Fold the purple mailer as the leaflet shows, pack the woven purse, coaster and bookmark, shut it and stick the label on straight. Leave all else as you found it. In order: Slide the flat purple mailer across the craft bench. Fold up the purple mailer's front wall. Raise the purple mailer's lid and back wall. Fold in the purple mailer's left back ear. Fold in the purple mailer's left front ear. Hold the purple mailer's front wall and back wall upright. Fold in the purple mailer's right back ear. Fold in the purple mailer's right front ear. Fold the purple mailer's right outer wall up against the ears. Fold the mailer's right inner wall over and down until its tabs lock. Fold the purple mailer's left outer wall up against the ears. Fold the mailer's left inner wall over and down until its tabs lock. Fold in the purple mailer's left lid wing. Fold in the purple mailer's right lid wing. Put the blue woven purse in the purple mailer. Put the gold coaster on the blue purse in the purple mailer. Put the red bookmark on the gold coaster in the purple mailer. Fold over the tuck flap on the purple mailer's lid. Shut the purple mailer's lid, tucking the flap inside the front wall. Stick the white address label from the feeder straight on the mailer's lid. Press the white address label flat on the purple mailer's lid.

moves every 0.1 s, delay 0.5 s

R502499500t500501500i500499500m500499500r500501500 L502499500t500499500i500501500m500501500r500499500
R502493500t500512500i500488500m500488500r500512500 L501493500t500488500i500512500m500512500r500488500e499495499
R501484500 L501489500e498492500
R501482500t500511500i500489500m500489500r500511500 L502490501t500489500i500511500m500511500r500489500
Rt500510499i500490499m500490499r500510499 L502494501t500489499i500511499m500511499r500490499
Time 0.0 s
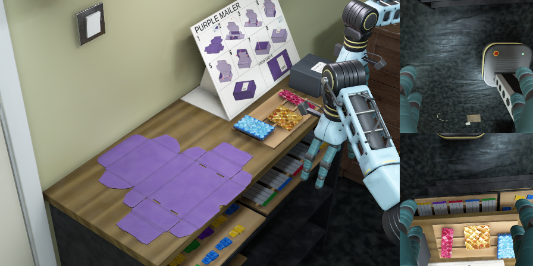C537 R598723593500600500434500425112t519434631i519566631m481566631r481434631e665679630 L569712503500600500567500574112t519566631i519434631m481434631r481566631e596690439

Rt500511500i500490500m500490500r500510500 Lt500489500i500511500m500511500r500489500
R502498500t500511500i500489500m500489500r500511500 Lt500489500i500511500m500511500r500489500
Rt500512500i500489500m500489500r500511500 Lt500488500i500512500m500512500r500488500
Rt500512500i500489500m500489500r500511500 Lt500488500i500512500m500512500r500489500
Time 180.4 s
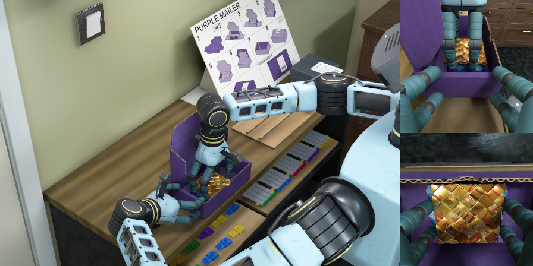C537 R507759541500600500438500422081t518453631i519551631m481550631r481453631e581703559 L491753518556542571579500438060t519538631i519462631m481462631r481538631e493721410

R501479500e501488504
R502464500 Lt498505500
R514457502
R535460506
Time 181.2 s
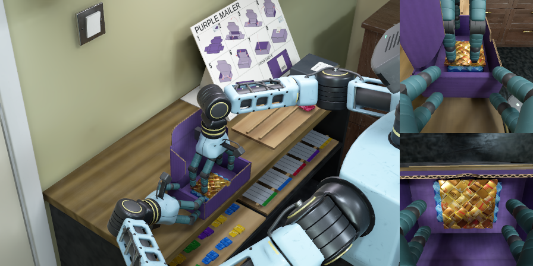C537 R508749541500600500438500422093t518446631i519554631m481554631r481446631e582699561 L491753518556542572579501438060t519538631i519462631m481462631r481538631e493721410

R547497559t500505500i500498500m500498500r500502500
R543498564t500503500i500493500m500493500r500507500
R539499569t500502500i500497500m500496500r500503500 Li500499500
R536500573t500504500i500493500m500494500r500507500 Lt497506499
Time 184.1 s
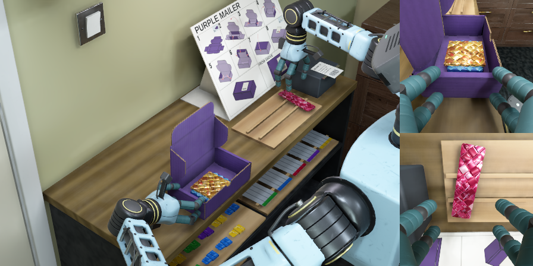C537 R569749642500600500437500422068t518458631i519542631m481542631r481458631e614693581 L491753518556542572579501438060t519538631i519462631m481462631r481538631e493721410

hold
R500500499t500506500i500494500m500495500r500505500
Rt500501500i500498500m500498500r500502500
Rt500505500i500492500m500492500r500508500
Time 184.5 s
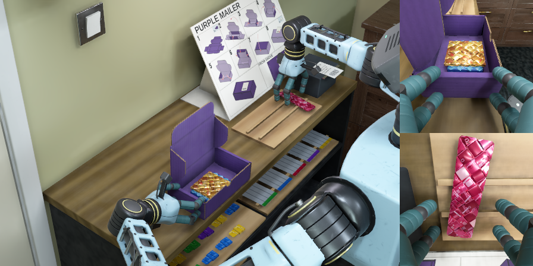C537 R569759642500600500437500422068t518458631i519542631m481542631r481458631e613698580 L491753518556542572579501438060t519538631i519462631m481462631r481538631e493721410

Rt500505500i500495500m500496500r500505500 Lt498505501
Rm500495500r500505500
Rt500505500i500495500m500495500r500505500 Li500499500
Rt500502499m500496499 L502509499
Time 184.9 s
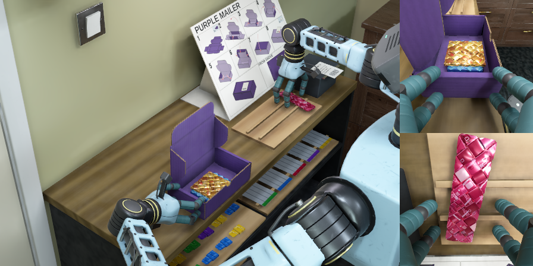C537 R569760642500600500437500422062t518461631i519539631m481540631r481460631e613698580 L491753518556542572579501438060t519538631i519462631m481462631r481538631e493721410

Rt500506499i500490498m500490498r500510498
Rt500502500i500497500m500497500r500503500
Rt500506500i500493499m500493499r500507499 Lt498506500
Rt500504501i500496501m500496501r500504501
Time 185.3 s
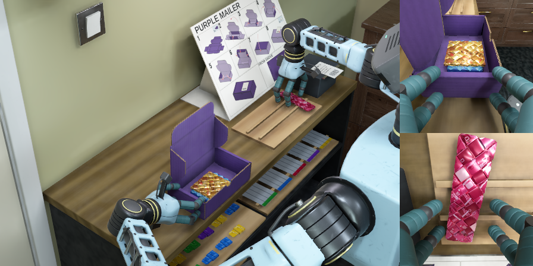C537 R569760642500600500437500422053t518466631i519534631m481535631r481465631e613698580 L491753518556542571579501438060t519538632i519462631m481462631r481538631e493721410

Rt500504500i500496500r500504500
Rt500504500i500496500m500496500r500504500
Rt500505500i500495500m500495500r500505500 Lt498506499
Rm500499500r500501500
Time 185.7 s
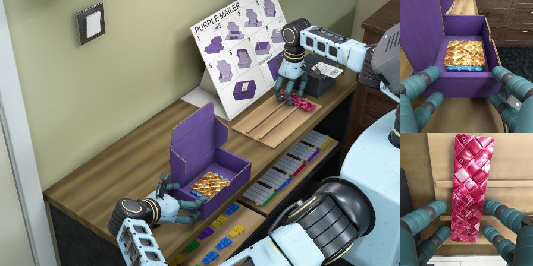C537 R569760642500600500437500422042t518470631i519528631m481528631r481472631e613698580 L491753518556542571578500438060t519538632i519462631m481462631r481538631e493721410

Rt500502499i500495499m500495499r500505499
Rt500506498i500489497m500489497r500511497 Lt498505500
Rt500509497i500484495m500484495r500516495
Ri500485495
hold
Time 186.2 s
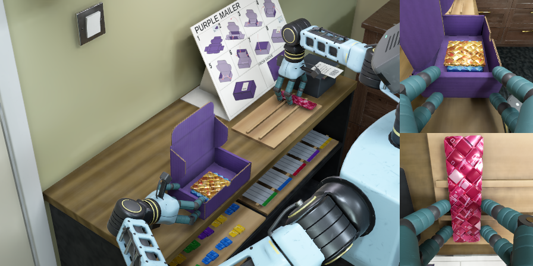C537 R569760642500600500437500422033t518475631i519524631m481525631r481475631e613698580 L491753518556542571578501438060t519538631i519462631m481462631r481538631e493721410

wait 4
Lt498505501
hold
Li500498501
hold
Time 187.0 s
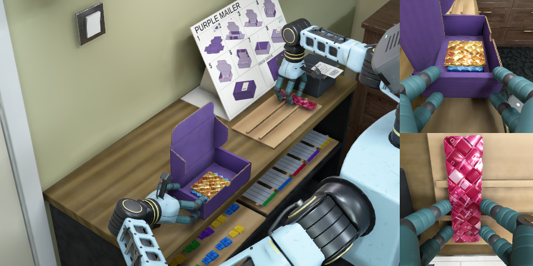C537 R569760642500600500437500422031t518476631i519523631m481523631r481476631e613698580 L491753518556542571579501438060t519538631i519462631m481462631r481538631e493721410

hold
Lt497505500
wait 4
R499500498 Li500498500
hold
hold
hold
R500488499 Lt498505500
R500475499
R500461499
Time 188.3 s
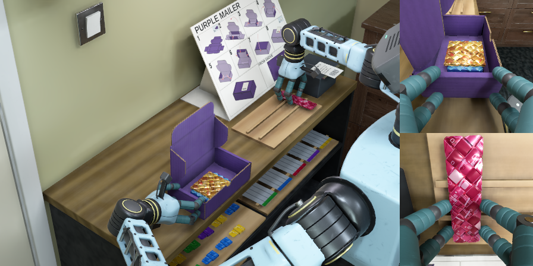C537 R568760642500600500437500422031t518476631i519523631m481523631r481476631e613698580 L491753518556542571579500438060t518538631i519462631m481462631r481538631e493721410

R498455495500502500500
R493463481500509500500e517487506
R488478464499518500500e526496505
R483490445499528500500e532502504
R479496431499535500500
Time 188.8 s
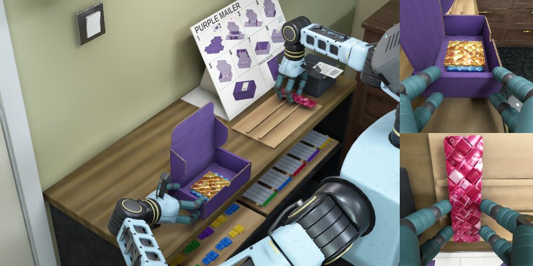C537 R568755642500600501437500422031t518476631i519523631m481523631r481476631e615696581 L491753518556542571579501438060t519538631i519462631m481462631r481538631e493721410

R476497423499538500500
R475498421499539500500
R477497424498538500500
R479496427498536500500
